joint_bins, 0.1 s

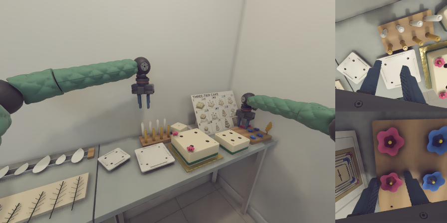R joints 100 37 -107 50 -77 86 -115, 1023 -483 39, 0 0 -100, -80 -60 0, 44. L joints 112 40 -94 94 107 -99 54, 804 186 253, 0 0 -100, -1 -100 0, 34. Torso joints 467. Base. Head 4 20. Camera 157 6 466, 93 7 -35, 8 -100 0

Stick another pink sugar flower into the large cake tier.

128 128 128 128 128 128 128 58 128 128 128 128 128 128 128 78 128 128 128 128 128 128
